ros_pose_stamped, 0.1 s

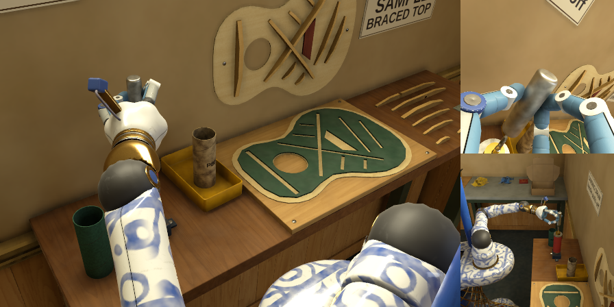R 512 144 326, 87 -50 -5, -50 -87 0, 16, tips 0 -24 147, 7 10 142, -7 10 141. Base. Camera -116 426 706, 64 -49 -59, -59 -81 2
pose: {position: {x: 0.5125, y: 0.1445, z: 0.3261}, orientation: {x: 0.699, y: -0.187, z: 0.668, w: 0.176}}
gripper: {position: 0.0163}
thumb: {thumb_x: 0.0000, thumb_y: -0.0243, thumb_z: 0.1470}
index: {index_x: 0.0065, index_y: 0.0101, index_z: 0.1416}
middle: {middle_x: -0.0067, middle_y: 0.0100, middle_z: 0.1415}
base: {forward: 0.0000, left: 0.0000, turn_left: 0.000}

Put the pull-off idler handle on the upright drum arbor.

pose: {position: {x: 0.5124, y: 0.1447, z: 0.3190}, orientation: {x: 0.696, y: -0.186, z: 0.671, w: 0.176}}
gripper: {position: 0.0018}
thumb: {thumb_x: 0.0000, thumb_y: -0.0029, thumb_z: 0.1374}
index: {index_x: -0.0027, index_y: -0.0015, index_z: 0.1343}
middle: {middle_x: 0.0019, middle_y: -0.0016, middle_z: 0.1347}
base: {forward: -0.0001, left: 0.0000, turn_left: 0.000}
